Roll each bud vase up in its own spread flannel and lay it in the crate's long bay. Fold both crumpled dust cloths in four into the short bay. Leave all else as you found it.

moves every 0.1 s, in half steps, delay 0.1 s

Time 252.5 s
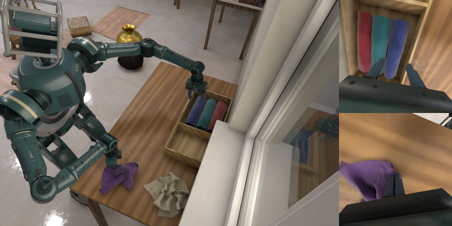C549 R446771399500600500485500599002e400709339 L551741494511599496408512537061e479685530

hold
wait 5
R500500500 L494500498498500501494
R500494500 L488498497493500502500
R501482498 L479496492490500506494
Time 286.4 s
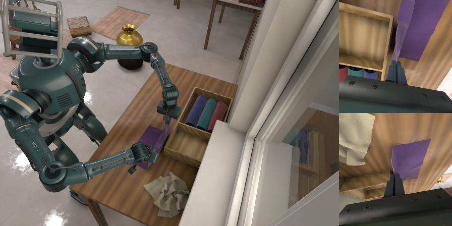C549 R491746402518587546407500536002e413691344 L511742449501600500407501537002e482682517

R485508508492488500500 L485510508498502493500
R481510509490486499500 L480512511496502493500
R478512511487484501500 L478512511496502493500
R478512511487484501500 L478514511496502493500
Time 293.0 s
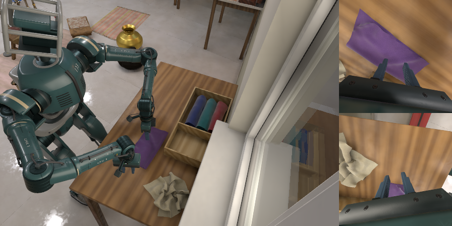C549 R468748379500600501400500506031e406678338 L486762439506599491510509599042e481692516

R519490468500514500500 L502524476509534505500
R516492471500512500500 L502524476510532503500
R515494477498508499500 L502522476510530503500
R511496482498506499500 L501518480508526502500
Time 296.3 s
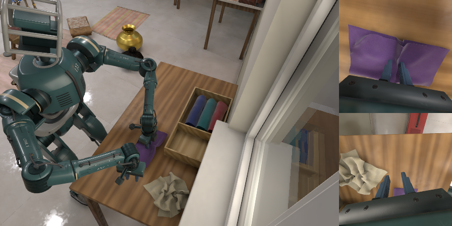C549 R473745371500600500401500517031e406677338 L487772431501600500543500590020e481697502

hold
L499506502499500502495
hold
L499506502502500501497
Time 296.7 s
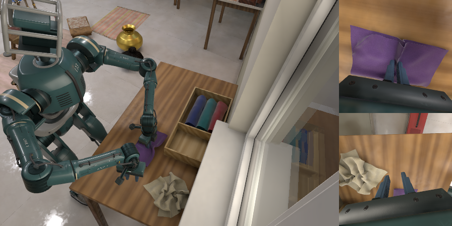C549 R473745371500600500401500517031e406677338 L487772431500600499543500590009e481697502

hold
L498508501500500500497
hold
L499506502
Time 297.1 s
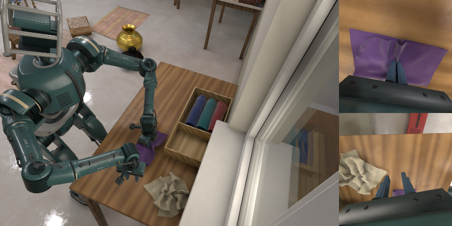C549 R473745371500600500401500517031e406677338 L487772431501600500543500590003e481697502

L499506502502500501504
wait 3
L498508501
hold
hold
L499506502
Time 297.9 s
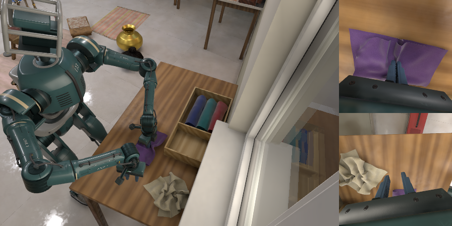C549 R473745371500600500401500517031e406677338 L487772431501600500543500590003e481697502

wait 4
L498508501
hold
hold
L500502500
L499502502
L499498502
L498492501
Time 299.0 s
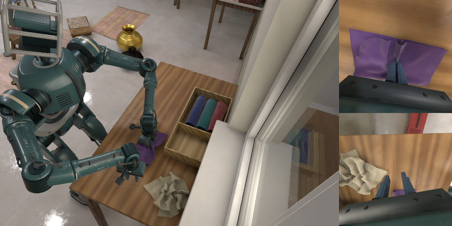C549 R473745371500600500401500517031e406677338 L487772431500600500543499590003e481697502

L500484500
L500480500
L500480500
L500482500
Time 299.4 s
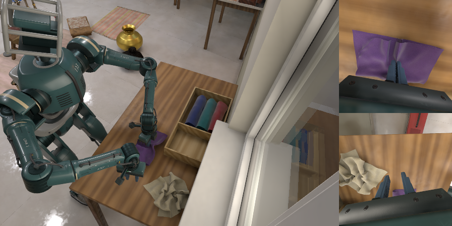C549 R473745371500600500401500517031e406677338 L487768431500600500543500590003e481695503

L500480500
L500478500
L502474501
L502472501
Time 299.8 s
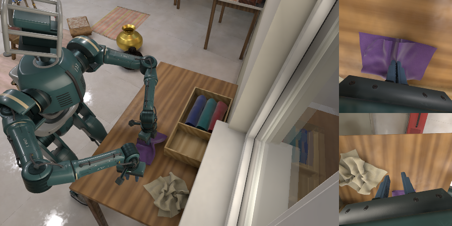C549 R473745371500600500401500517031e406677338 L487764431500600500543500590003e481694503

L500470500
L500468500
L500468500
L500468500
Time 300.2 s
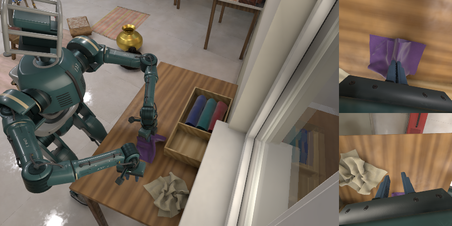C549 R473745371500600500401500517031e406677338 L487756431500600500543500590003e482690504

L500468500
L502468501e502480501
L502470499e501480502
L503470497e501484496
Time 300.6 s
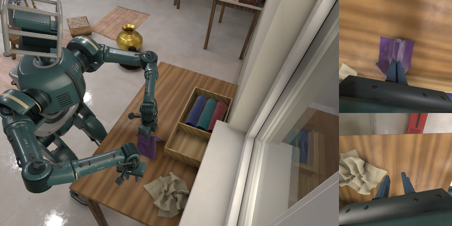C549 R473745371500600500401500517031e406677338 L487750431500600500543500590003e482686505

L504470495e501486498
L504470493500498500500e500484492
L506470491e500486492
Re500504500 L508470492499498502500e500484492
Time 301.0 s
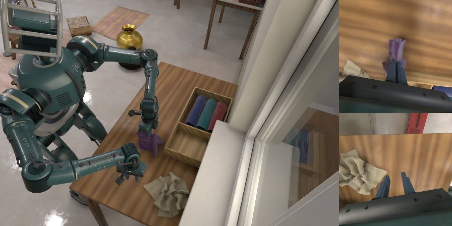C549 R473745371500600500401500517031e406677338 L488743430500600500542500591003e482683503

R500500500 L508474492
L506476493500498500500
L504482495
L503488497
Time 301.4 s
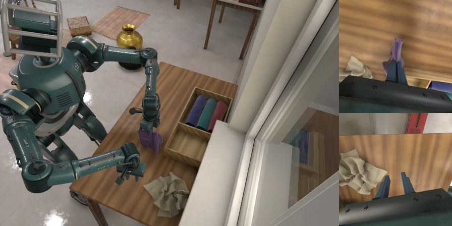C549 R473745371500600500401500517031e406677338 L490738428500600500541500591003e482680502

hold
hold
hold
hold
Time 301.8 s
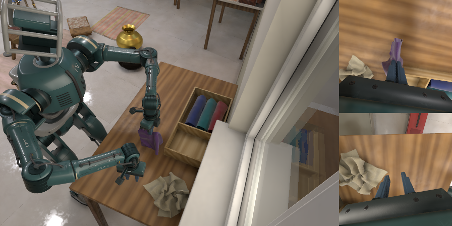C549 R473745371500600500401500517031e406677338 L490737428500600500541500591003e482680502

hold
hold
hold
hold
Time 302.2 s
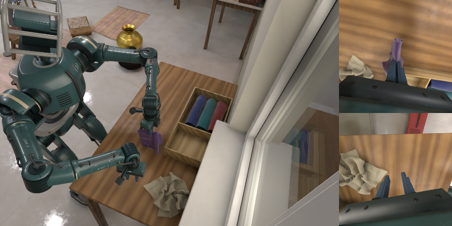C549 R473745371500600500401500517031e406677338 L490737428500600500541500591003e482680502

hold
hold
hold
hold
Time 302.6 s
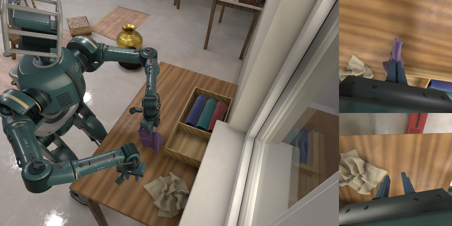C549 R473745371500600500401500517031e406677338 L490737428500600500541500591003e482680502

hold
hold
hold
hold
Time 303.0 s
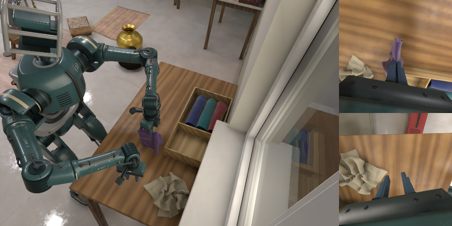C549 R473745371500600500401500517031e406677338 L490737428500600500541500591003e482680502

hold
hold
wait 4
L501496498
L501490496
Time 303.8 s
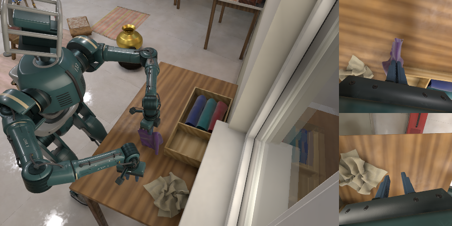C549 R473745371500600500401500517031e406677338 L490737428500600500541500591003e482680502

L503480490500498500500
L503472488
L504464485500496500500
L502460484500496500500
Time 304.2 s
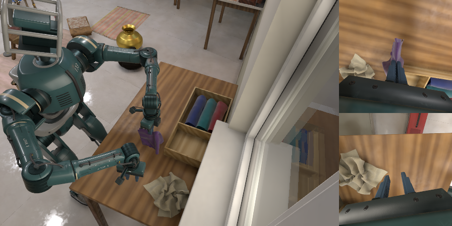C549 R473745371500600500401500517031e406677338 L490733426500600500540500592003e482678499

L502462484
L504468486500498500500
L503478490
L502486494500498500500
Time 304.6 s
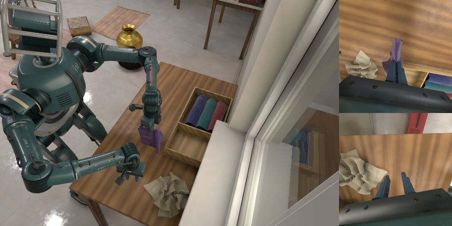C549 R473745371500600500401500517031e406677338 L491725423500600500538500593003e482675496

hold
hold
L500500500
hold
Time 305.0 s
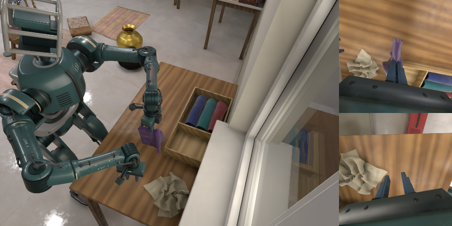C549 R473745371500600500401500517031e406677338 L491724423500600500537500593003e481674496

hold
hold
B504500500
B516499500
B530497500
